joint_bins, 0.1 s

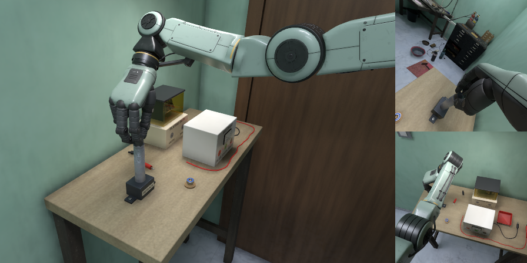R joints 0 66 31 37 -102 -95, 768 114 171, 0 0 -100, -18 98 0, 12, tips 20 40 148, 31 72 150, 8 70 150, -13 52 67. Torso joints 667. Camera 359 542 484, 44 -77 -45, -85 -52 6

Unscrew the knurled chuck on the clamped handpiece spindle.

129 122 141 130 127 136 26 128 126 128 128 130 128 128 130 128 128 128 128 128
